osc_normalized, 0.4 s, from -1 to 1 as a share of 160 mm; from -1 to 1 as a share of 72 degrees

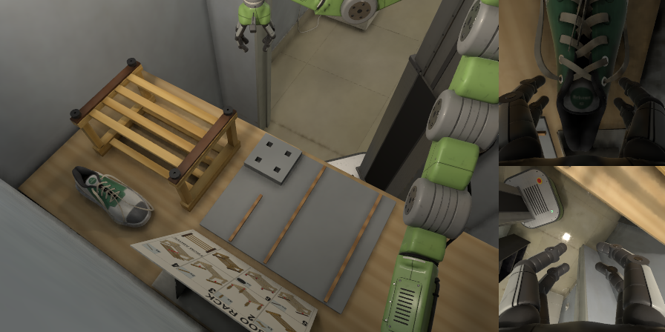R 409 -277 234, 0 0 -100, 96 -27 0, 44, tips 18 -30 147, 18 30 147, -18 30 147, -18 -29 146. L 401 656 51, -1 0 -100, 78 62 -1, 110, tips 19 63 147, 18 -63 146, -18 -63 147, -18 62 147. Base. Camera 610 588 1024, -8 -49 -87, -97 24 -4

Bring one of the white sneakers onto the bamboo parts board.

[0.000, 0.000, 0.000, 0.000, 0.000, 0.000, 0.31, 0.000, 0.000, 0.000, 0.000, 0.000, 0.000, 0.000, 0.000, 0.000, 0.000, 0.000, 0.000, 0.000, -0.002, 0.000, 0.000, 0.000, 0.000, -0.63, 0.000, -0.037, 0.000, 0.000, 0.039, 0.000, 0.000, 0.026, 0.000, 0.000, -0.033, 0.000, 0.000, 0.000, 0.000]
